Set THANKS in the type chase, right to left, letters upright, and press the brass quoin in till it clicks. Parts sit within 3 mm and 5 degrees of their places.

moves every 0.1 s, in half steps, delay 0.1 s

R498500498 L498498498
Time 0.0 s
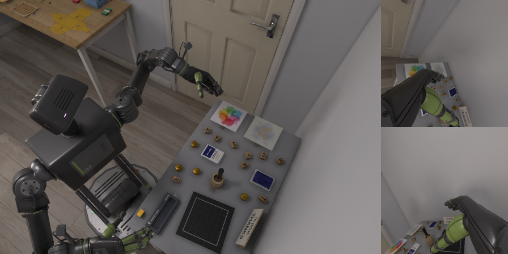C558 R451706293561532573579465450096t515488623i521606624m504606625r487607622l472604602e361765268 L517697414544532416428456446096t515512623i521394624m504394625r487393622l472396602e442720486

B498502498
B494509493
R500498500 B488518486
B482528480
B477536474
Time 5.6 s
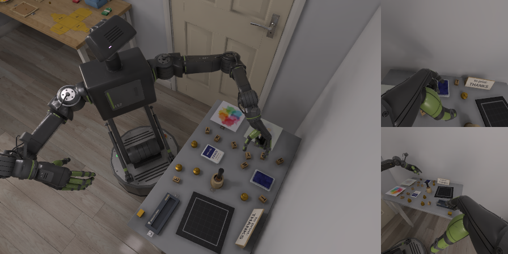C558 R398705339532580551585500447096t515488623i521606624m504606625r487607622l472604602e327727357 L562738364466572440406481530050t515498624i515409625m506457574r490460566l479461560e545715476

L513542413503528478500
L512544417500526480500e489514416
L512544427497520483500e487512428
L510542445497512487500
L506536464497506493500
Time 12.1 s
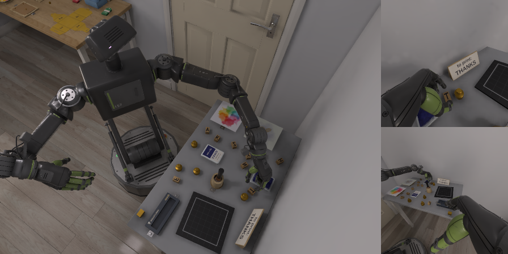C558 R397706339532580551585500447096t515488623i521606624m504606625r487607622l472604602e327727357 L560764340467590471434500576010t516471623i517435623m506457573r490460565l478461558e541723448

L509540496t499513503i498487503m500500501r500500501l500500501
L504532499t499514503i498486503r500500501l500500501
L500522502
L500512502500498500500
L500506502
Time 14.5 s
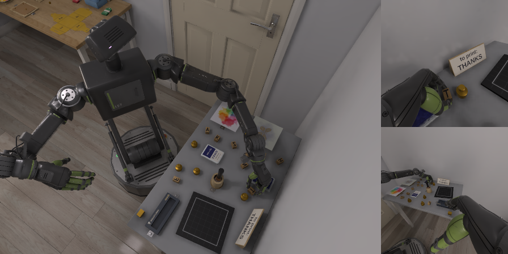C558 R397706339532580551585500447096t515488623i521606624m504606625r487607622l472604602e327727357 L562774339468590471432500573013t515473624i516434625m506457568r490460560l479460555e539727445

L496460501m500500497r500499497l500499498
L484442499498500500500
L469434493498498500500
L448438487498496498500m500499498r500499499l500499499
L431448479497494497500
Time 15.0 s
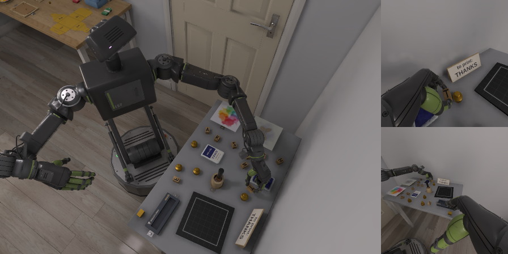C558 R397706339532580551585500447096t515488623i521606624m504606625r487607622l472604602e327727357 L558761338469590469431501572013t515473624i516434625m506457565r490459557l478459552e540723446

L416462474497494497500
L404472471497492495500m500499499r499499499
L400482470497492495500
L400488470495492497500
L398494470495492497500
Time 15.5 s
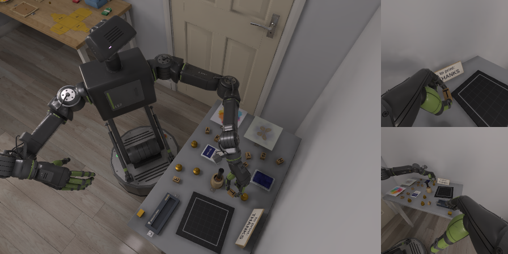C558 R397706339532580551585500447096t515488623i521606624m504606625r487607622l472604602e327727357 L534753330475590465426506568014t515473624i516434625m506455563r490458556l478458551e539719442

L398496470497494497500
L398498468497494497500e469494442
L400498469497492497500
L400498470497492495500
L400498472497492495500
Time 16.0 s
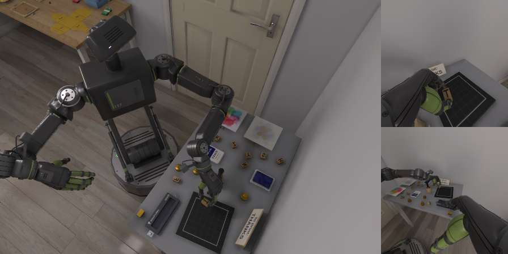C558 R397706339532580551585500447096t515488623i521606624m504606625r487607622l472604602e327727357 L506753321480589460422511562014t515473624i516434625m506455562r490458556l478458551e532718428

L400498470497492497500
L400498470497492497500
L400500470495492495500
L402502471495492495500
L406508472497494495500t502488497r500499499l500500499
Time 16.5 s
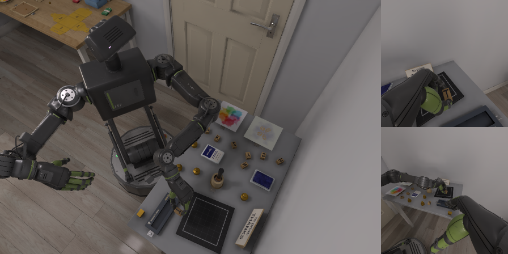C558 R397706339532580551585500447096t515488623i521606624m504606625r487607622l472604602e327727357 L479753313487589455418516555014t515473624i516434625m506455562r490458556l478458551e516718410

L409514475497494497500
L427526480e432498463
L450532485498498500500e448500475
L475530493
L490528500500498500500
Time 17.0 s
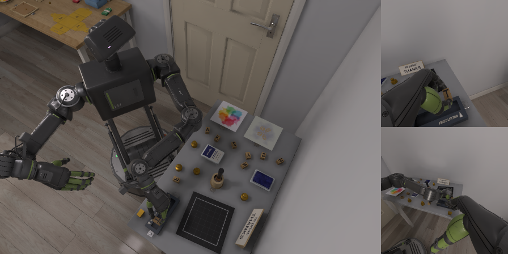C558 R397706339532580551585500447096t515488623i521606624m504606625r487607622l472604602e327727357 L459760306491588453417519552014t516473624i516434625m506455562r490457555l478458551e497719399

L498516502
L500506502
hold
hold
L502498502
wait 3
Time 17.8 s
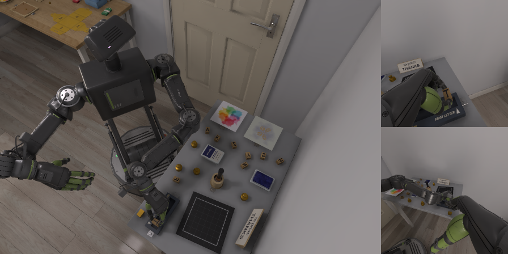C558 R397706339532580551585500447096t515488623i521606624m504606625r487607622l472604602e327727357 L459763306492588453416519551014t516473624i516434625m506455562r490457555l478458551e495721398

hold
L501498504
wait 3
L502500502
L500504502500502500500
L498506502
L498508500500502498500
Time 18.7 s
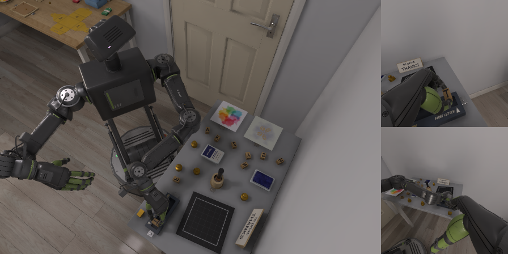C558 R397706339532580551585500447096t515488623i521606624m504606625r487607622l472604602e327727357 L458764306491588453417519552014t516473624i516434625m506455562r490457555l478458551e495721398

L496508499500504498500
L496508501
L498508502500502500500
L498508500
L498508500
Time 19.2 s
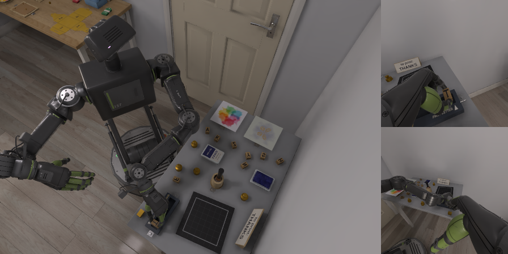C558 R397706339532580551585500447096t515488623i521606624m504606625r487607622l472604602e327727357 L458767306491588454418520554014t516473624i516434625m506455562r490457555l478458551e494723398

L500508502
L502508502
L499504504
L495502505
L495500505505500505500
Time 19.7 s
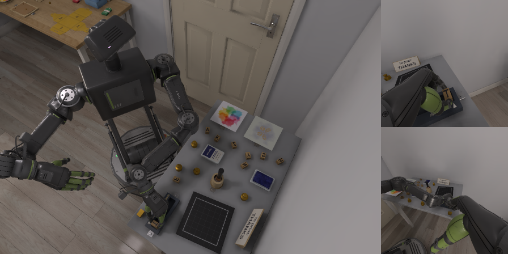C558 R397706339532580551585500447096t515488623i521606624m504606625r487607622l472604602e327727357 L457770306491588454418520554014t516473624i516434625m506455562r490457555l478458551e493724398

L502500500509502514500
L505500497512502519500
L507502495512500519500
L505500495509500514500
L501500496
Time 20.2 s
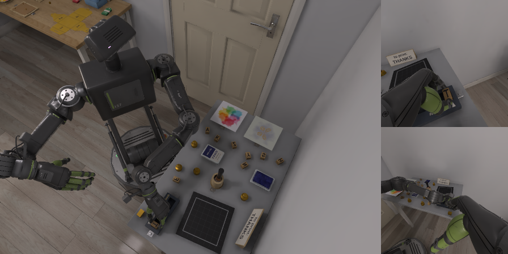C558 R397706339532580551585500447096t515488623i521606624m504606625r487607622l472604602e327727357 L457771305479590462417504555014t516473624i516433625m506455562r490457555l478458551e494724398

hold
hold
hold
hold
hold
L502498502t500492498i501508498
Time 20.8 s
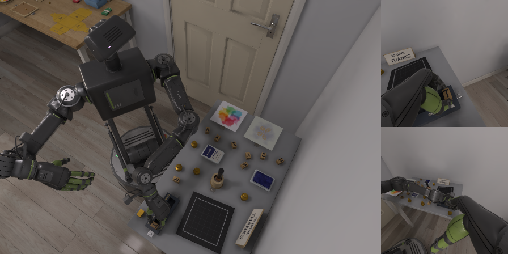C558 R397706339532580551585500447096t515488623i521606624m504606625r487607622l472604602e327727357 L457771304478590463417502555014t516473624i515433625m506455562r490457555l478458551e494724398

Lt500498500i500502500
Lt500502500i500498500
Lt500504500i500496500
L502496502t500506500i500493500m500500501r500501501l500500501
L502490502t500511500i500489500m500501505r500502504l501501504
L502476502m500502507r500503505l501503504
L503462505m500502508r500501506l500501504
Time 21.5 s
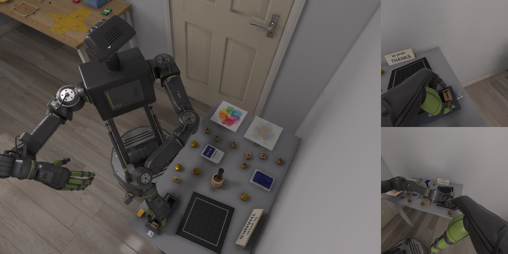C558 R397706339532580551585500447096t515488623i521606624m504606625r487607622l472604602e327727357 L457770304478590463417502555027t516482624i515423625m506456565r490459558l478459553e494724398

L515452507m500500506l500500502
L530448513500496500500m500500505r500500503l501500502
L555452520500492500500r500500502l501500502
L574462526500488502500r500500502
L590472529500484502500r500500502l500500502
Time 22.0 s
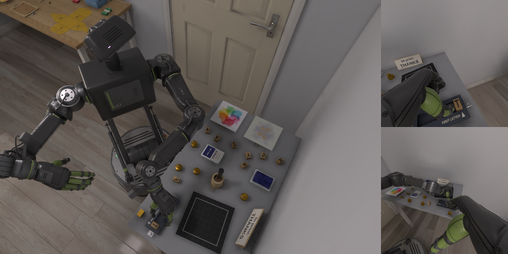C558 R397706339532580551585500447096t515488623i521606624m504606625r487607622l472604602e327727357 L466758307480590462415502552033t516487624i515420625m506457574r490460563l479460557e499718400

L593480532500482500500r500500502
L595486533500480500500
L593490532500480500500r500500501l501500501
L595494533500478500500e542506533
L595498533500478500500
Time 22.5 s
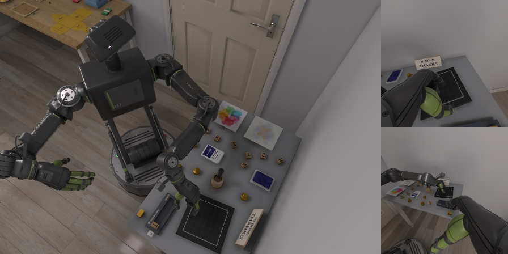C558 R397706339532580551585500447096t515488623i521606624m504606625r487607622l472604602e326727357 L491754315486590459407502536033t516487624i515420625m506457574r490460566l479461559e514715409

L595500535500480500500
L594496537500480500500
L594498538500478502500
L594498540500478502500
L591498542500480500500
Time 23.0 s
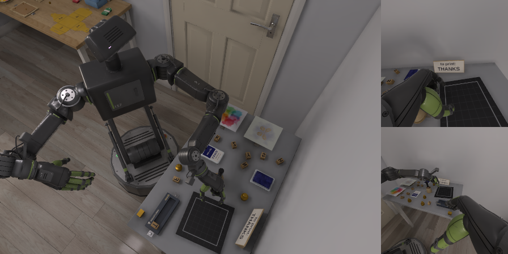C558 R397706339532580551585500447096t515488623i521606624m504606625r487607622l472604602e327727357 L517754323494590457401501516033t516487624i515420625m506457574r490460566l479461559e525716419

L590498546500480500500
L588498547500480500500
L588498549500480500500
L588498549500480500500
L587498553500478500500
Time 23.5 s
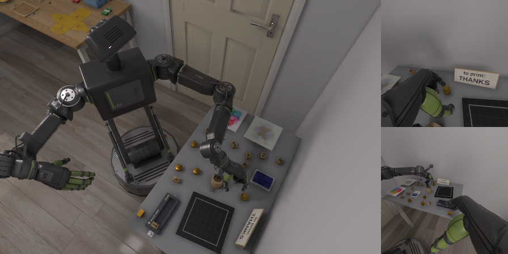C558 R397706339532580551585500447096t515488623i521606624m504606625r487607622l472604602e326727357 L542754335502590456400501498033t516487624i515420625m506457574r490460566l479461559e533716430

L584498555500478500500
L584498557500480500500
L582498558500480500500
L579498560500478500500
L579500560498478500500
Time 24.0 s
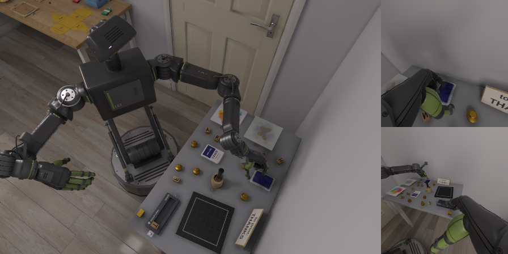C558 R397706339532580551585500447096t515488623i521606624m504606625r487607622l472604602e327727357 L566754350510590458402500478033t516487624i515420625m506457574r490460566l479461559e539716441

L579502560498480500500
L579504562500480500500
L577506559500480500500
L575512559500482500500
L570518554500486500500
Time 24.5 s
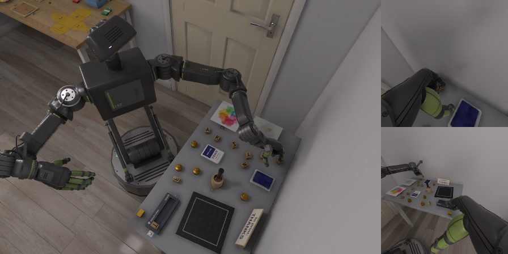C558 R397706339532580551585500447096t515488623i521606624m504606625r487607622l472604602e327727357 L588756366518590460408500460033t516487624i515420625m506457574r490460566l479461559e542716451

L556524543500492500500
L540526531500496500500
L523526519
L509522508
L502512502
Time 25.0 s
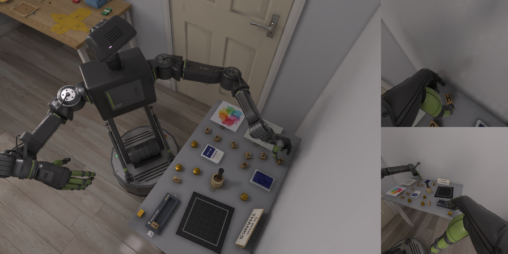C558 R398706339532580551585500447096t515488623i521606624m504606625r487607622l472604602e327727357 L600763375519590461411500455033t516487624i515420625m506457574r490460566l479461559e543718455

L498506502
hold
hold
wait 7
L500508502t500495500i500505500
L502518502500502500500
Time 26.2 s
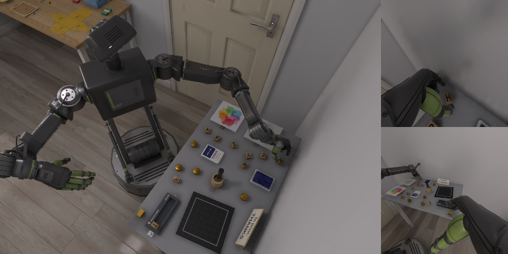C558 R398706339532580551585500447096t515488623i521606624m504606625r487607622l472604602e327727357 L600765375520590461411500455033t516487624i515420625m506457574r490460566l479461559e543719456

L502526502t499495500
L502528502500502500500t499496500i499505500
L500524502i500505500
L500518502t500497500i500505500
L500512502t500496500i500505500
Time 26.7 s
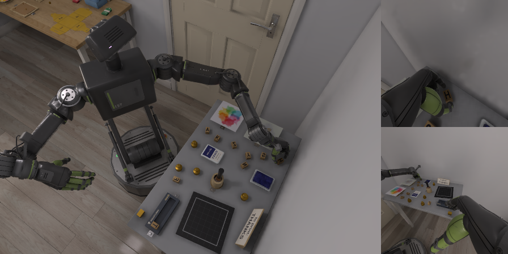C558 R398706339532580551585500447096t515488623i521606624m504606625r487607622l472604602e327727357 L600772375519590461410500456023t515480624i515427625m506457574r490460566l479461559e543722456

L500506502t500496500i500505500
Lt500496500i500505500
L498498502t500496500i500505500
Lt500496500i500505500
Li500504499
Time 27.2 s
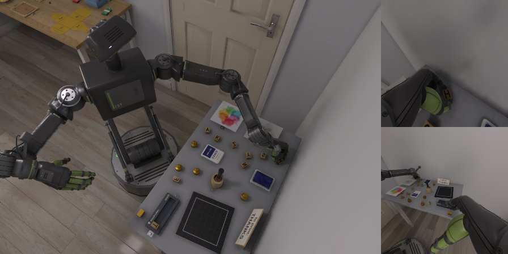C558 R398706339532580551585500447096t515488623i521606624m504606625r487607622l472604602e327727357 L600774375519590461410500456016t515476624i515433626m506457574r490460566l479461559e543722455

Lt500492498i501508497m500500498r500500498l500500498
Lt501488497i502512496m500500497r500500497
Lm500500497l501500497
Lt501487497i502512497m500500497r500500497
L500494500m500500497r500500497l501499498
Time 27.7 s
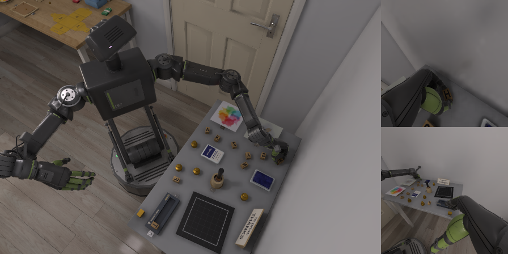C558 R398706339532580551585500447096t515488623i521606624m504606625r487607622l472604602e327727357 L600774375519590461410500456014t515475624i515435625m506457572r490460563l479460557e543723455

L498478502m500500497l500500498
L496456501m500500497r500500497l500500498
L491434496500504500500
L482418490500506500500m500500497r500499497l500499498
L467414481500510498500
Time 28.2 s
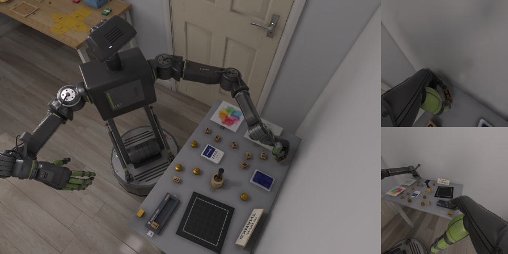C558 R398706339532580551585500447096t515488623i521606624m504606625r487607622l472604602e327727357 L600766374519590461410500457014t515475624i516435625m507457567r490460560l479460554e543720456

L451420469500514498500m500500497r500499498l500499498
L435436458503516497500
L427450450503518497500m500499498r500499498l500499499
L422464444501520496500
L418476444500520498500
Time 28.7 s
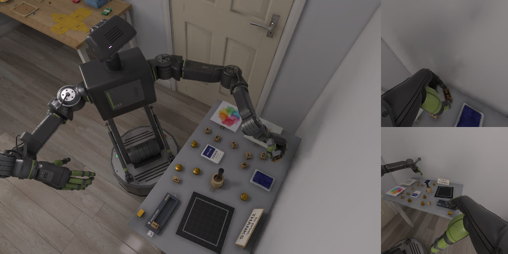C558 R397706339532580551585500447096t515488623i521606624m504606625r487607622l472604602e327727357 L586747365516590460405503469014t515475624i516435625m507456564r490459557l478459552e543714453

L416486443500520498500m500499499r499499499
L416492443501518496500
L416496445501518496500
L416498445500520498500
L415498449500520498500
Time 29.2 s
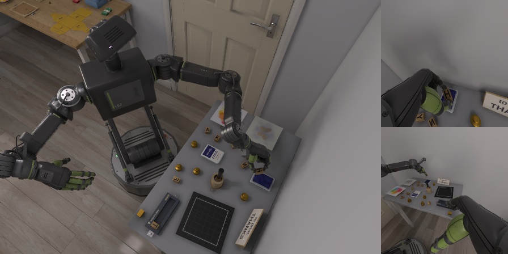C558 R397706339532580551585500447096t515488623i521606624m504606625r487607622l472604602e327727357 L563744349511590458401506487015t515475624i516435625m507455562r490457556l478458551e539712443

L410498450501520496500
L410498452501520496500
L412498455500520498500
L411496458498518498500
L408496460499518496500
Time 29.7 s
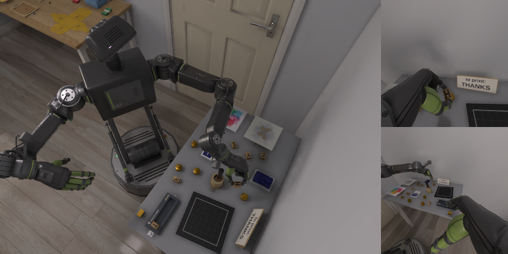C558 R397706339532580551585500447096t515488623i521606624m504606625r487607622l472604602e327727357 L539744335505590457401509506015t515475624i516435625m507455562r490457556l478458551e534712431

L406498462501520496500
L405498465500520498500
L405498467498520498500
L404498469498520498500
L405498474498518498500
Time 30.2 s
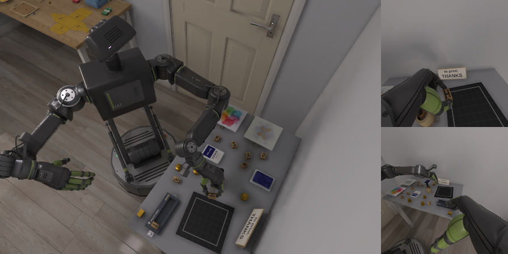C558 R397706339532580551585500447096t515488623i521606624m504606625r487607622l472604602e327727357 L512744325501590457404512523015t515475624i516435625m507455562r490457556l478458551e525712419

L405498476499518496500
L403502475499520496500
L403506475498520498500
L405512476498520498500
L407520476498520498500
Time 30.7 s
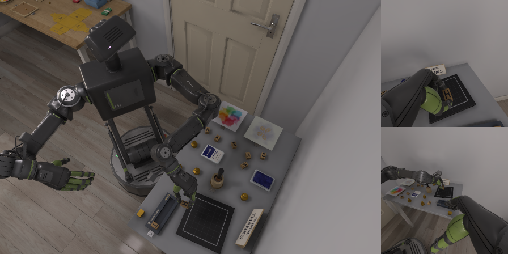C558 R397706339532580551585500447096t515488623i521606624m504606625r487607622l472604602e327727357 L486745317496590456410515540015t515475624i516435625m507455562r490457556l478458551e514711409

L412534479498518498500
L422546481498514498500
L442558486498510500500
L461562492498506500500
L482552498
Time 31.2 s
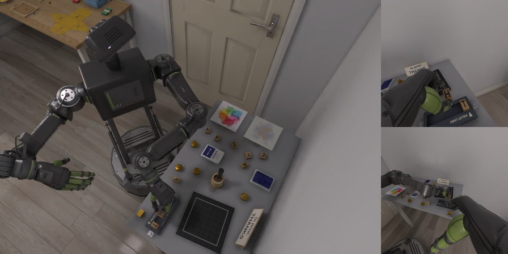C558 R397706339532580551585500447096t515488623i521606624m504606625r487607622l472604602e327727357 L463756311491589456417518553015t515475624i516435625m507455562r490457556l478458551e502716401

L494536501500502500500
L500520502
L500508502
hold
hold
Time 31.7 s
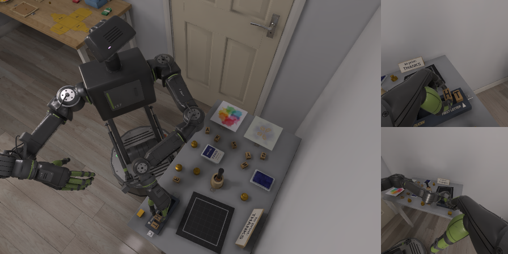C558 R397706339532580551585500447096t515488623i521606624m504606625r487607622l472604602e327727357 L460765311491590456418518554015t515475624i516435625m507455562r490457556l478458551e499721400

L502498502
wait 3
Lt502488497i501512497
L503498505
hold
hold
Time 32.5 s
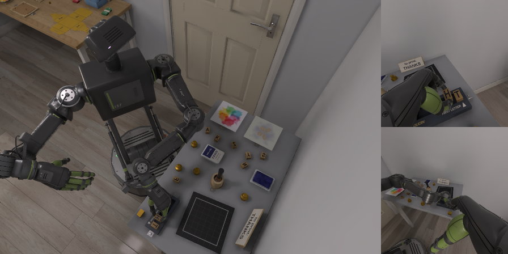C558 R397706339532580551585500447096t515488623i521606624m504606625r487607622l472604602e327727357 L461765311491590457418518554014t516474624i515435625m507455562r490457556l478458551e499721400

hold
L500500500
L500504498498500502500
L500506498496500501500
L502508500496500501500
L500508500
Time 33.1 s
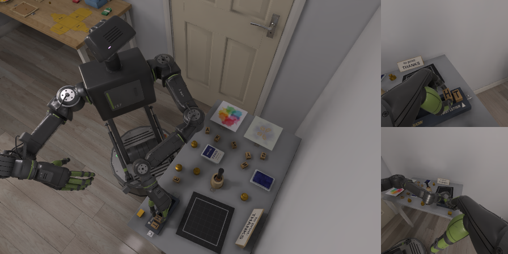C558 R397706339532580551585500447096t515488623i521606624m504606625r487607622l472604602e327727357 L461767310490589455418518554014t516474624i515434625m507455562r490457556l478458551e499722400

L500508500
L500508500
L500508502
L495504505
L492502507500500502500
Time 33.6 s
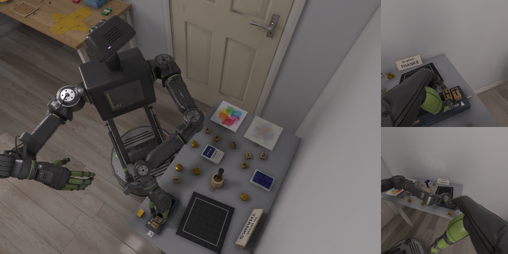C558 R397706339532580551585500447096t515488623i521606624m504606625r487607622l472604602e327727357 L460769310490588455418518554014t516474624i515434625m507455562r490457556l478458551e499724400

L497500503505500507500t500488497
L504500499509500514500
L507502497512502519500
L507504495512502519500
L505502495508500512500
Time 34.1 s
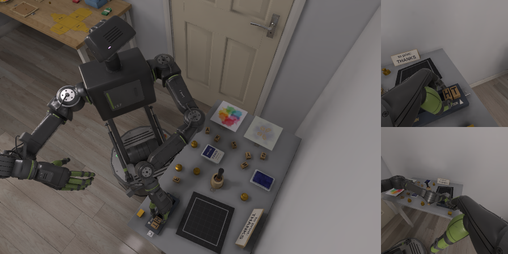C558 R397706339532580551585500447096t515488623i521606624m504606625r487607622l472604602e327727357 L460771309480590461417505555014t515474624i515434626m507455562r490457556l478458551e500724401

L501500496
L500498498500500502500
hold
hold
hold
hold
